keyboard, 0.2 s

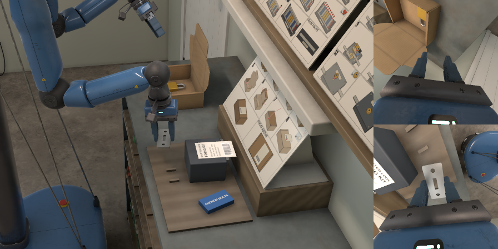R -37 1034 1369, 9 100 2, -99 9 6, 39. L -74 967 1933, 58 75 -31, -19 50 85, 40. Base. Camera 1124, 2 59 81, 100 -3 0

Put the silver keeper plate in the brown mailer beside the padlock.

R> a3 r25 w4 i2 e2 l6 x20
